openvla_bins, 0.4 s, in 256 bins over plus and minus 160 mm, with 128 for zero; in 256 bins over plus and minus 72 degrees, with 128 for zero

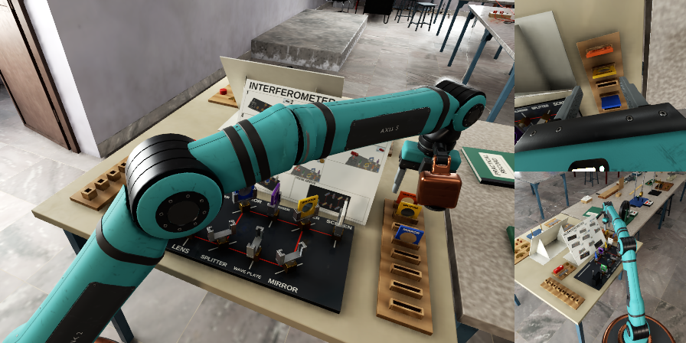R 376 48 728, -4 79 61, 93 24 -27, 68. Base. Camera 580, 3 -79 -61

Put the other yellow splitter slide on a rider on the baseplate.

130 135 134 128 128 128 157 128 128 128
